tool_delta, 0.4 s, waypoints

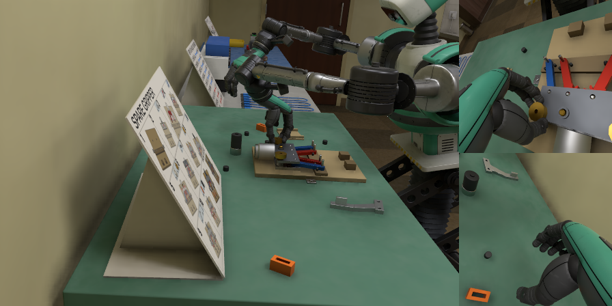R 68 318 1439, 0 100 1, -86 1 -50, 67, tips 15 6 125, 21 88 126, 4 88 126, -12 88 122, -28 90 109. L 153 393 1199, 0 100 0, -77 0 -64, 22, tips 16 -29 124, 24 -66 125, 6 -67 125, -10 -42 57, -22 -41 52. Base. Camera 446, 2 35 94, 100 -5 0

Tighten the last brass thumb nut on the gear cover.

R500500500500500500499t500501500i500499500m500500500r500500500 L500500499500501500505t500502500i500497500m500497500r500500500l500501500 B500500500
